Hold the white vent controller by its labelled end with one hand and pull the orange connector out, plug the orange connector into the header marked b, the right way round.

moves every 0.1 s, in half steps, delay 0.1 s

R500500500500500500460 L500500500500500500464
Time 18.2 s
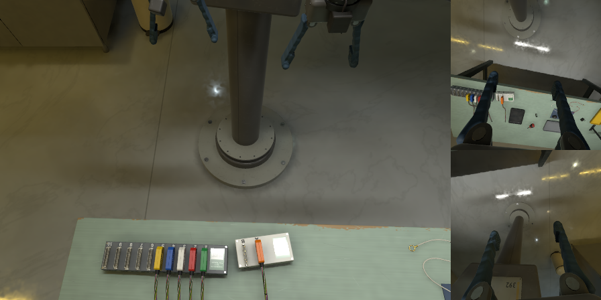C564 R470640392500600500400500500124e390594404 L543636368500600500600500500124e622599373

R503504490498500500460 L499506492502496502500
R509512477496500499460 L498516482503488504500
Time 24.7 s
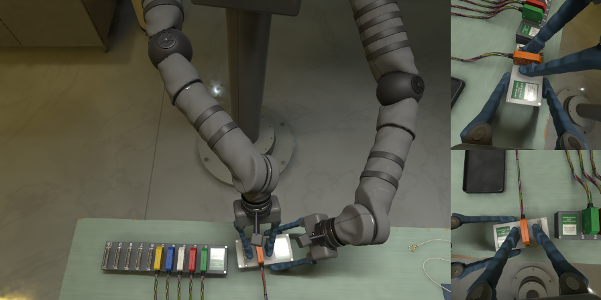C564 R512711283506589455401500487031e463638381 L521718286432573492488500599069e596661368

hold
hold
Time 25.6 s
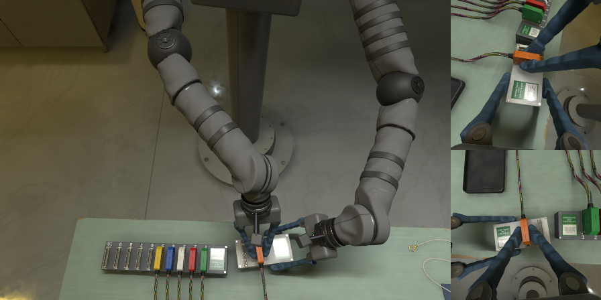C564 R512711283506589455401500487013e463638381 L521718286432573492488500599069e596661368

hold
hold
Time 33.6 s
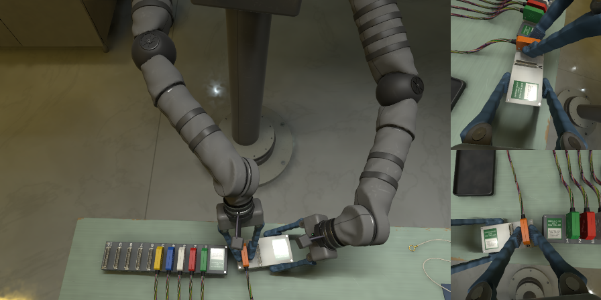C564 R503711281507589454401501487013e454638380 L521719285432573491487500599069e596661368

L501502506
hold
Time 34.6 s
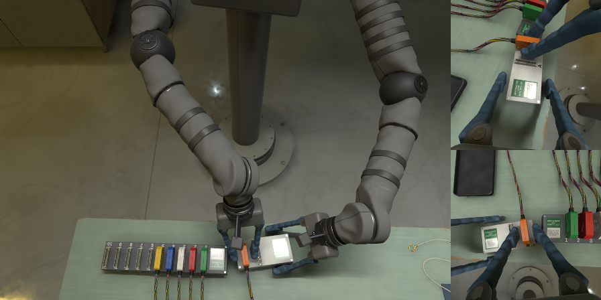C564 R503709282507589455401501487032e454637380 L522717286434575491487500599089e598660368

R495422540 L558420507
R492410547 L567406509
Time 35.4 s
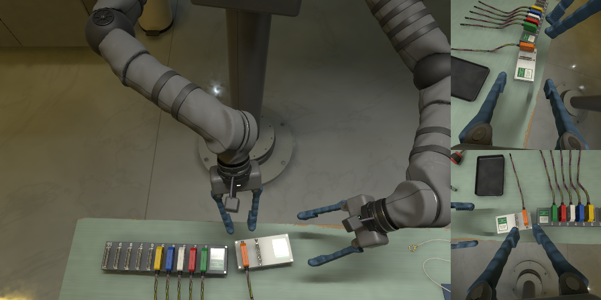C564 R501685294507589454401501487032e435622379 L540693288434575491487500599089e614650371

R499494504 L504494501
hold
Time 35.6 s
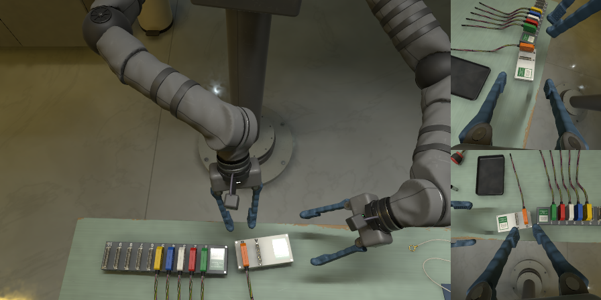C564 R501684294507589455401501487032e434621379 L541691288434574491487500599089e615649371

hold
hold
hold
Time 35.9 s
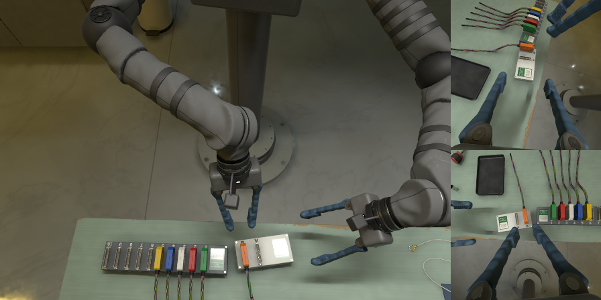C564 R501684295507589455401501487032e434621379 L541691288434574491487500599089e615649371

hold
hold
R500498500
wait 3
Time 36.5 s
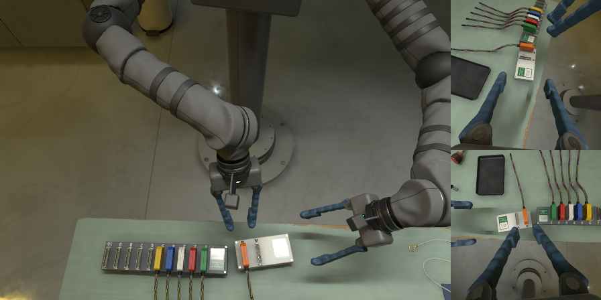C564 R501684295507589455401501487032e434620379 L541691288434574491487500599089e615649371

hold
hold
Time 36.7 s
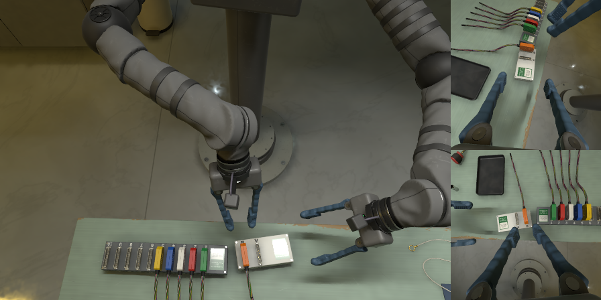C564 R501684295507589455401501487032e434620379 L541691288434574491487500599089e615649371

hold
hold
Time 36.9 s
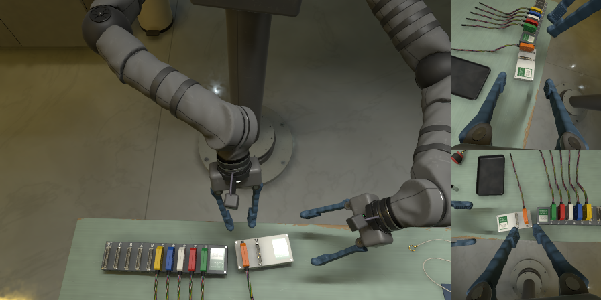C564 R501684295507589455401501487032e434620379 L541691288434574491487500599089e615649371

hold
hold
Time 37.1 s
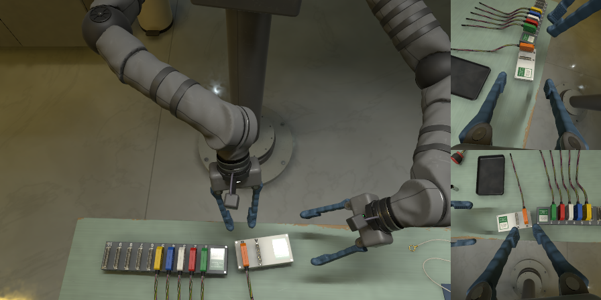C564 R501684295507589455401501487032e434620379 L541691288434574491487500599089e615649371

done
